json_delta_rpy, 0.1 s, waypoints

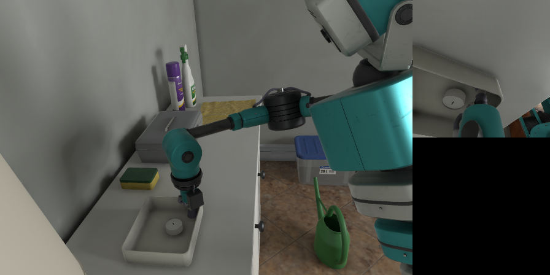R 344 234 0, 0 0 -100, -9 -100 0, 40. Camera -153 482 496, 75 -47 -46, -57 -82 -9

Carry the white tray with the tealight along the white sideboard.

{"arm": {"position": {"x": 0.0, "y": -0.1, "z": 20.0}, "rotation": {"roll": 0.2, "pitch": -0.1, "yaw": 0.3}}}
